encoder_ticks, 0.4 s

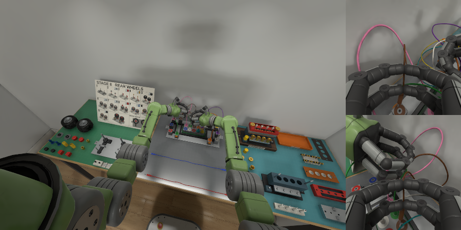R joints -3 15 36 38 77 -68 36, 704 12 974, 48 74 -47, 84 -54 0, 0, tips 18 -5 132, 18 6 132, -18 6 132, -18 -7 131. L joints 3 21 30 36 74 -62 36, 754 62 975, 61 -64 -47, -72 -69 0, 0, tips 18 6 132, 18 -5 133, -18 -7 132, -18 6 132. Torso joints 793. Base. Camera 113 16 1638, 65 14 -75, 21 -98 0
2018,2220,2453,2477,2920,1269,2454,0,18,-5,132,18,6,132,-18,6,132,-18,-7,131,2080,2290,2393,2453,2888,1341,2454,0,18,6,132,18,-5,133,-18,-7,132,-18,6,132,793,0,0,2048

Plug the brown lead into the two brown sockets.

2015,2232,2431,2466,2923,1288,2427,0,18,-1,128,18,-1,127,-18,-2,127,-18,0,127,2078,2303,2369,2442,2895,1358,2425,0,18,1,129,18,3,128,-18,1,127,-18,-2,127,793,0,0,2048
